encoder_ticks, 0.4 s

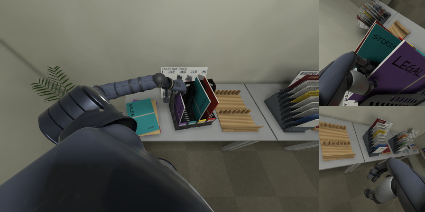R joints 79 76 -62 110 74 -82 35, 513 -382 1310, -9 0 -100, 99 -5 -9, 22, tips 15 28 124, 23 65 125, 6 65 125, -10 40 66, -22 39 60. L joints 11 53 -25 115 42 -47 -7, 516 252 1079, 32 8 -95, -73 66 -19, 6, tips 15 -36 124, 23 -56 125, 6 -56 125, -10 -42 56, -22 -42 51. Torso joints 927. Base. Head 43 57. Camera 101 47 1625, 39 37 -84, 68 -73 0
2949,2907,1346,3297,2895,1118,2451,22,15,28,124,23,65,125,6,65,125,-10,40,66,-22,39,60,2170,2648,1759,3359,2529,1518,1965,6,15,-36,124,23,-56,125,6,-56,125,-10,-42,56,-22,-42,51,927,0,0,2048,2537,2701

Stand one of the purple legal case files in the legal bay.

2949,2907,1346,3297,2895,1117,2451,22,15,28,124,23,65,125,6,65,125,-10,40,66,-21,39,59,2170,2648,1759,3359,2529,1518,1965,13,15,-32,124,23,-60,125,6,-61,125,-10,-41,60,-22,-41,54,927,0,0,2048,2537,2701
